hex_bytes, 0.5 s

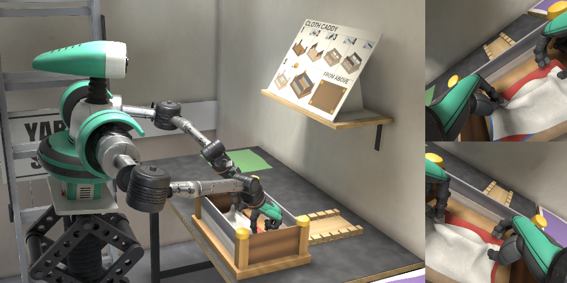R 165 778 1377, -14 98 16, 92 6 39, 30, tips 15 24 124, 24 70 125, 6 69 126, -10 41 66, -21 39 60. L 103 774 1518, -5 99 -14, -93 -10 -36, 0, tips 9 -41 124, 23 -44 124, 6 -57 124, -10 -43 56, -22 -42 51. Base. Camera 1660, 1 34 94, 100 -2 0

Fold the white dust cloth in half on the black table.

8278008917B6857806AF6800800800800800800800800800800800800800800800800800800800800800FFF800800800800800800800800800800800800800800800800800800
